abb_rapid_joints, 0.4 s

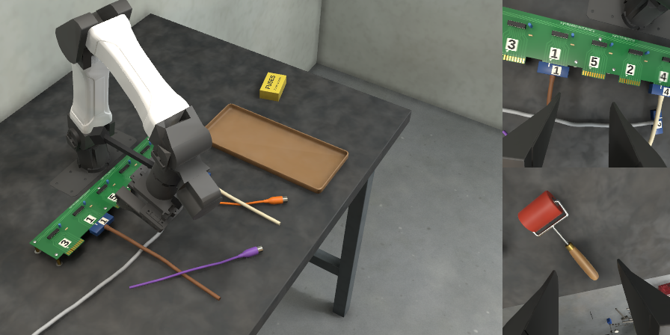R joints 0 22 78 77 88 1, 397 -293 920, 4 4 -100, 3 100 4, 75. L joints 17 17 102 86 85 16, 244 217 891, -43 4 -90, 0 100 4, 63. Camera 870 -367 1775, -38 60 -71, 84 54 0
T_ROB_R: MoveAbsJ [-0.1,22.0,78.2,77.4,87.9,1.5], vmax, fine, tool0;
T_ROB_R: g_MoveTo 75.0;
T_ROB_L: MoveAbsJ [16.6,16.9,101.7,86.3,85.0,15.9], vmax, fine, tool0;
T_ROB_L: g_MoveTo 63.0;

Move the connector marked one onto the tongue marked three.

T_ROB_L: MoveAbsJ [23.3,23.2,95.2,87.7,81.8,21.2], vmax, fine, tool0;
